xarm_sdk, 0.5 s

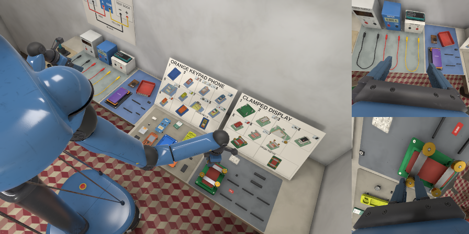R 459 -544 858, 0 0 -100, -81 -59 0, 25. L 452 329 1029, 64 -7 -76, -11 -99 0, 94. Base. Camera -91 -599 1879, 54 27 -80, 54 -84 8
right.set_servo_cartesian([459.1, -544.4, 858.0, 179.9, 0.0, -53.8])
right.set_gripper_position(223)
left.set_servo_cartesian([451.8, 328.7, 1028.7, 179.8, -40.1, -6.2])
left.set_gripper_position(850)
base.move(0.0, 0.0, 0.0)

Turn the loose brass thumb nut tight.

right.set_servo_cartesian([459.2, -544.5, 857.7, 179.9, 0.0, -109.4])
right.set_gripper_position(113)
left.set_servo_cartesian([451.9, 328.8, 1028.6, 179.8, -40.1, -6.2])
